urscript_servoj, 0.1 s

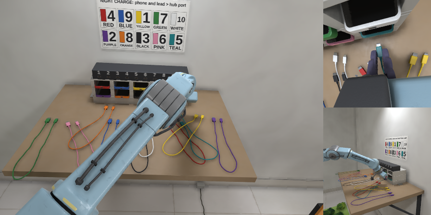R joints 17 69 30 51 -24 36 -34, 855 -31 58, 55 22 -80, 37 -93 0, 11. Torso joints 537. Camera 15 -242 609, 78 27 -56, 36 -93 5
servoj([0.2975, 1.2043, 0.5186, 0.8895, -0.4145, 0.6360, -0.5931])
rq_move(215)
set_torso([0.537])

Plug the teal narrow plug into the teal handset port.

servoj([0.2838, 1.2263, 0.5175, 0.8388, -0.4195, 0.6664, -0.6082])
rq_move(255)
